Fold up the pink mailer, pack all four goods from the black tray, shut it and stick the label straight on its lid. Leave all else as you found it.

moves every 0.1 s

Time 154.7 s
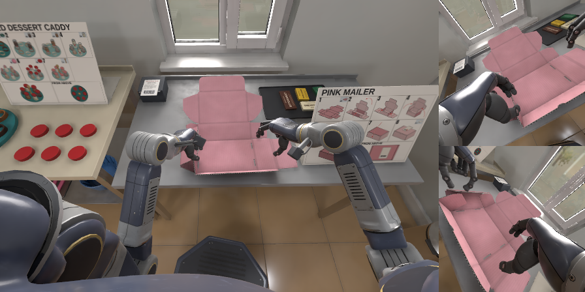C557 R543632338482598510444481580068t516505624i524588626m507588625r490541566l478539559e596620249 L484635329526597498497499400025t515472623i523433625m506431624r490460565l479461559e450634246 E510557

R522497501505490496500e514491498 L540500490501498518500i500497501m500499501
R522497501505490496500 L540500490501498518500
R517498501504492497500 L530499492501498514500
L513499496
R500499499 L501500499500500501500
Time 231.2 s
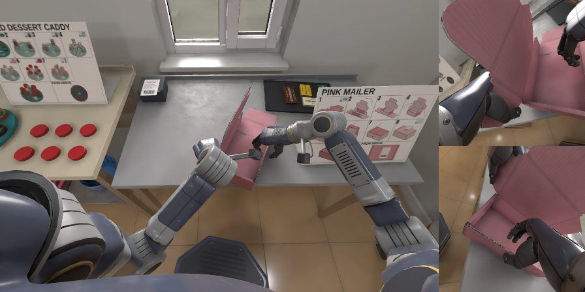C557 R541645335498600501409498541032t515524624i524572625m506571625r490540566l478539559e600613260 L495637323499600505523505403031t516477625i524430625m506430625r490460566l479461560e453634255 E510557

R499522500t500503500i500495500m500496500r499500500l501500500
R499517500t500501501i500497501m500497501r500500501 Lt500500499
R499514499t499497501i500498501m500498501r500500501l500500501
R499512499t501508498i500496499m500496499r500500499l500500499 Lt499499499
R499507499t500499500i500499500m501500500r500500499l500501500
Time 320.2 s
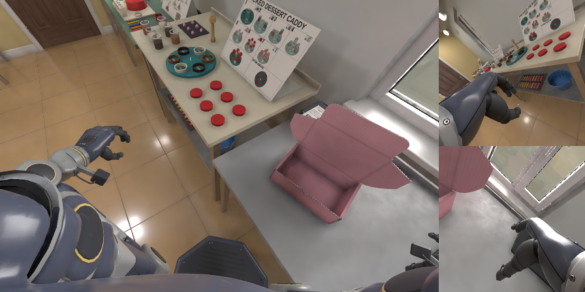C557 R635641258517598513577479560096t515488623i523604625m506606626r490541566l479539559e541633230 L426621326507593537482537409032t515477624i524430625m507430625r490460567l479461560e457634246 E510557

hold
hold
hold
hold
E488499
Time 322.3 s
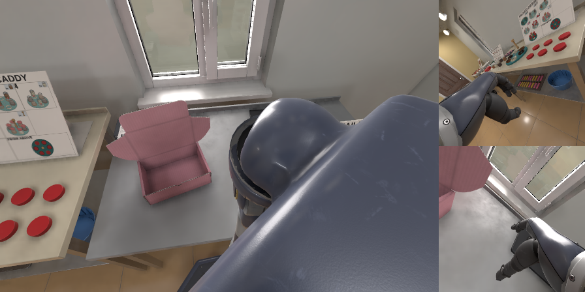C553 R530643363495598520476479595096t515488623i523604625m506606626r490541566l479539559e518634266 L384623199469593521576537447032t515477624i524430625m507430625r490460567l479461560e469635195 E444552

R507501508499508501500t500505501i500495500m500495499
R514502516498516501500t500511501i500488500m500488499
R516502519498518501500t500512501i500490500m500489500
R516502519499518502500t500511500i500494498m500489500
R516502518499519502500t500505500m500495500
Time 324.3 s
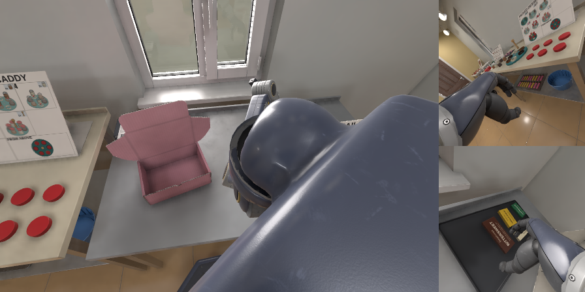C553 R564648403502600504590496543069t515505625i523589625m506588625r490540566l479539559e516626317 L384623199469593521576537447032t515477624i524430625m507430625r490460567l479461560e469635195 E444552

R516502518499518501500
R516502518498518502500
R515501518498518502500
R515501516498517501500
R509500509499510500500
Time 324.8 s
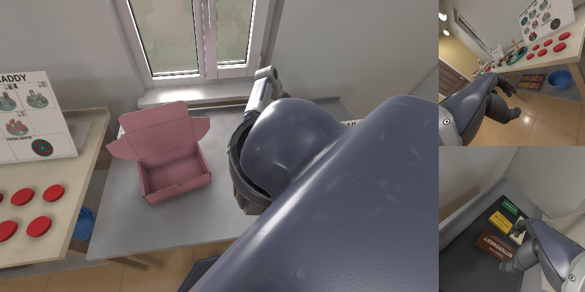C553 R572650413500600499599500512069t515505625i523589625m506589625r490540566l479539559e519612335 L384623199469593521576537447032t515477624i524430625m507430625r490460567l479461560e469635195 E444552

R503499502
hold
hold
hold
hold
R502521501500502500500
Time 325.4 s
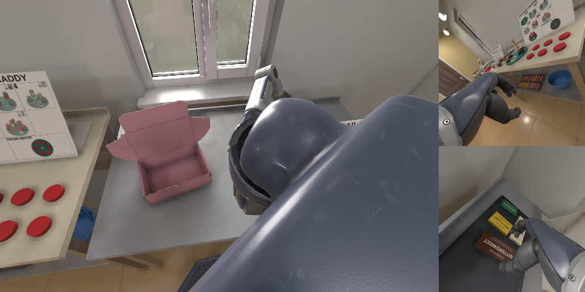C553 R572650413500600500599500511069t515505625i523589625m506589625r490540566l479539559e520611336 L384623199469593521576537447032t515477624i524430625m507430625r490460567l479461560e469635195 E444552

R503539503500503500500
R503532502500502500500
R501517500
R500511498
R500509498
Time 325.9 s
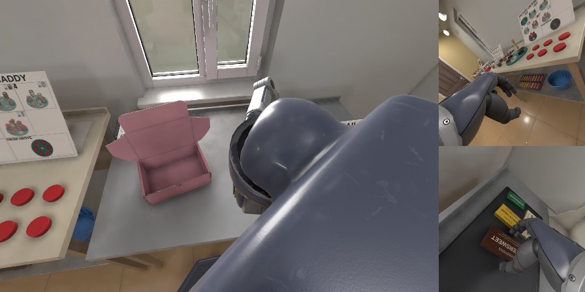C553 R573665414500600499600500508069t515505625i523589625m506589625r490540566l479539559e522610336 L384623199469593521576537447032t515477624i524430625m507430625r490460567l479461560e469635195 E444552

R500505499
hold
hold
Rt500504500i500495500m500496500
Rt500511500i500487500m500488500
Rt500511500i500487500
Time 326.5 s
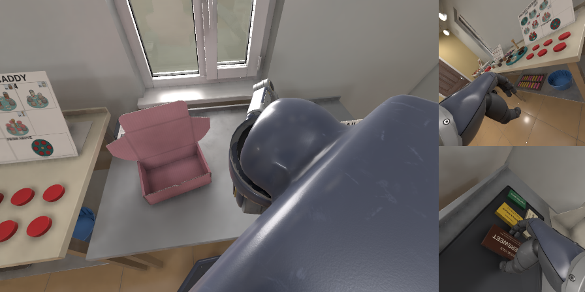C553 R573666415500600500600500508061t515508625i523583625m506584625r490540566l479539559e523610337 L384623199469593521576537447032t515477624i524430625m507430625r490460567l479461560e469635195 E444552

Rt500511500i500488500m500488500
Rt500499500i501500500m501500500
Rt501507500i500498500m500498500r500500499l500500499
Rt501516498i499495499m500495498r500500497l500500497
Rt501522497i499491499m500492498
Rr500500497l501500497
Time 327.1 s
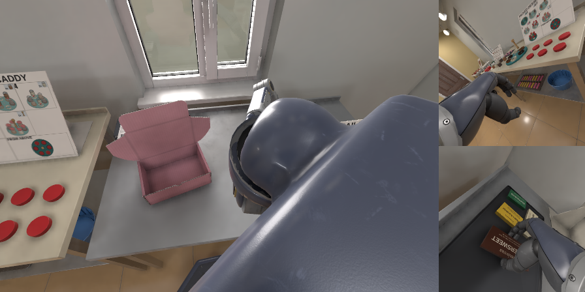C553 R573666415500600500600500508050t515512625i523577625m506578625r490540563l479539557e523610337 L384623199469593521576537447032t515477624i524430625m507430625r490460567l479461560e469635195 E444552

Rt501522497i499488499m500489498r500500497
Ri499488498l501501498
Rr500500497l500501498
hold
R500496498r500501497l500500498
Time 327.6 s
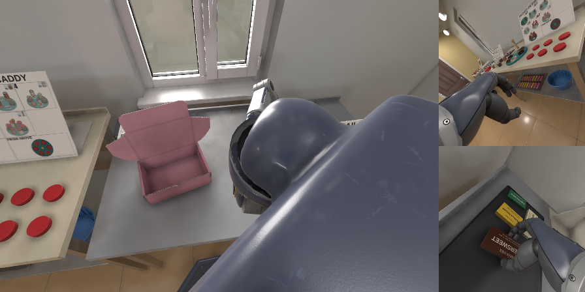C553 R573666414500600499600500508050t515512625i524576625m507577625r490540559l479540554e523610337 L384623199469593521576537447032t515477624i524430625m507430625r490460567l479461560e469635195 E444552

R500479498
R498460497501499500500t502522496r500501498l500501498
R489459490501494500500
R478471481500489500500
R471482476500485500500r499501499l500501499
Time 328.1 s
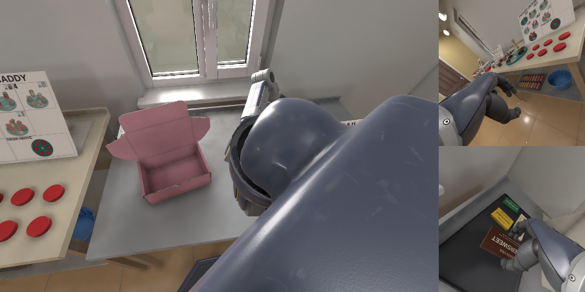C553 R566650409500600501598500520050t515512624i524576625m507577625r490541557l478541551e517615331 L384623199469593521576537447032t515477624i524430625m507430625r490460567l479461560e469635195 E444552

R468489473500482500500
R467491471499482500500
R466491471499482501500t502522497r500502499
R466492472500482501500
R466492472500482500500
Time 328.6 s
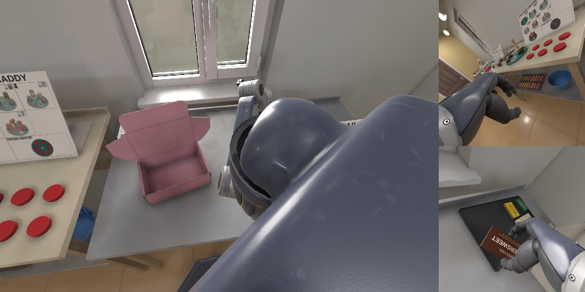C553 R547645394500600501585499552050t515512624i524576625m507577625r490543556l478542551e512628312 L384623199469593521576537447032t515477624i524430625m507430625r490460567l479461560e469635195 E444552

R466492471499481500500
R468493471499481500500
R472495474500482501500
R475497477500482501500
R476498478499482501500
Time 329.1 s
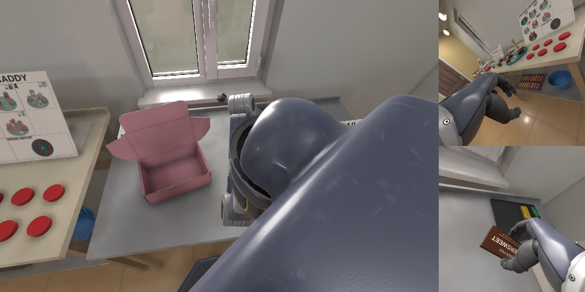C553 R531642379500600500562499579050t515512624i524576625m507577625r490543556l478542551e514634294 L384623199469593521576537447032t515477624i524430625m507430625r490460567l479461560e469635195 E444552

R477499477499482500500
R477499477500482500500
R477498477500482501500
R477498477500482501500
R477499477500482500500
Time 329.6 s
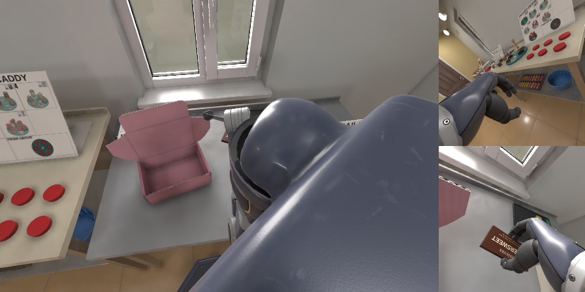C553 R518642367500600501531499595050t515512624i524576625m507577625r490543556l478542551e519636280 L384623199469593521576537447032t515477624i524430625m507430625r490460567l479461560e469635195 E444552

R477499477499482500500
R478498477499482501500
R478498477500482501500
R476499477500482500500
R473499478500483500500
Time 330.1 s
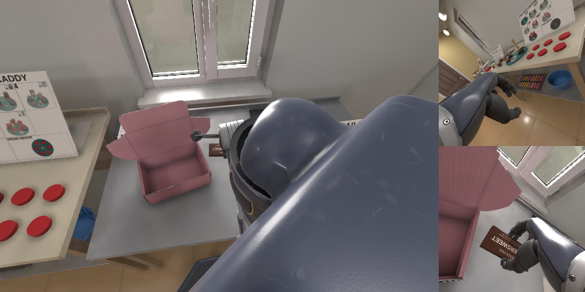C553 R504641354501600500496500600050t515512624i524576625m507577625r490543556l478542551e525634268 L384623199469593521576537447032t515477624i524430625m507430625r490460567l479461560e469635195 E444552

R468499479500485501500
R463499481499487500500
R458499482499489500500
R454499483500490501500
R454500483500491501500
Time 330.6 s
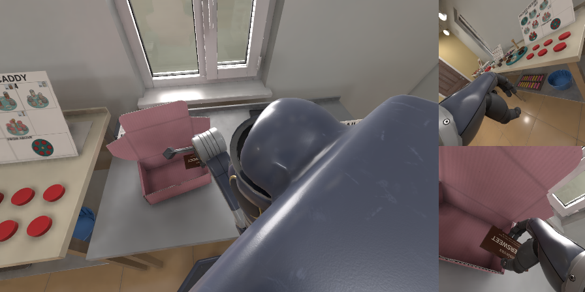C553 R481641343500600500473500596050t515512624i524576625m507577625r490543556l478542551e529634268 L384623199469593521576537447032t515477624i524430625m507430625r490460567l479461560e469635195 E444552

R454500483500491500500
R454501484500490500500
R455507490500493501500
R459512495500496501500
R475508498
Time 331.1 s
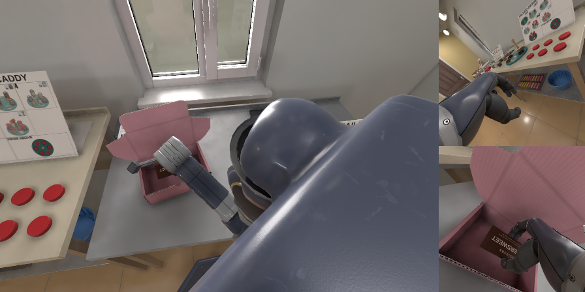C553 R457645337500600500461500592050t515512624i524576625m507577625r490543556l478542551e524635278 L384623199469593521576537447032t515477624i524430625m507430625r490460567l479461560e470635195 E444552

R493502499
hold
hold
hold
hold
R501500501
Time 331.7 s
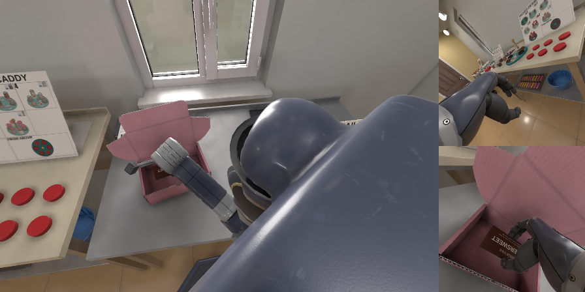C553 R457645337500600500461500592050t515512624i524576625m507577625r490543556l478542551e524636279 L384623199469593521576537447032t515477624i524430625m507430625r490460567l479461560e470635195 E444552

hold
hold
R501499500
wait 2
R500515501
R499531502
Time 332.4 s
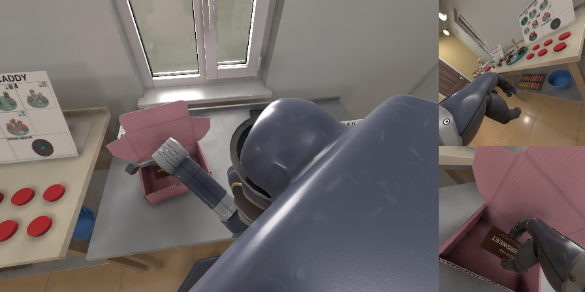C553 R456648338500600500461500592050t515512624i524576625m507577625r490543556l478542551e525635278 L384623199469593521576537447032t515477624i524430625m507430625r490460567l479461560e470635195 E444552

R498536503
R498533503
R499524501
R501514499
R501509499
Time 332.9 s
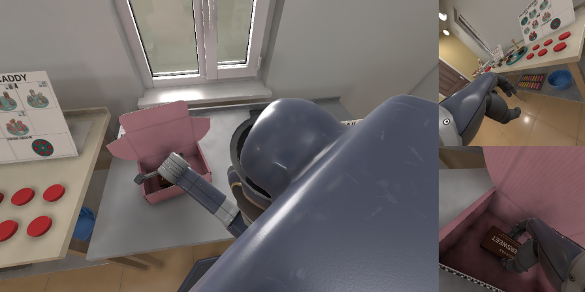C553 R455664339500600500461500592050t515512624i524576625m507577625r490543556l478542551e529635273 L384623199469593521576537447032t515477624i524430625m507430625r490460567l479461560e470635195 E444552

R501509500t501517498i500492499m499492498
R501505500t500506500i500497500m500497500
Rt500499500i500501500m500501500
Rt500498500i500502500m500502500
Rt500497500i500503500m500504500
Rt500497500i500504500m500504500
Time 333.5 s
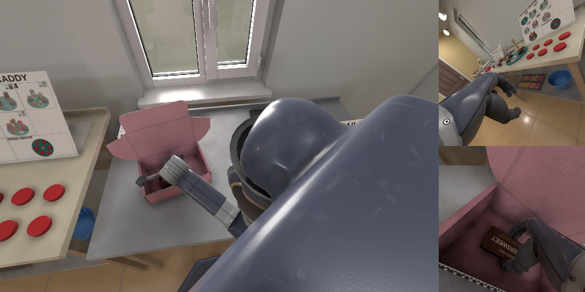C553 R455666339500600500461500592055t515509624i524579625m506579625r490543556l478542551e530635273 L384623199469593521576537447032t515477624i524430625m507430625r490460567l479461560e469635195 E444552

Rt500495500i500507500m500509500r500498504l500498504
Rt500499500i500506500m500509500l500499503
Rm500508500r500498507l501498506
Rr500499504l501499503
Rr500500504l500500503
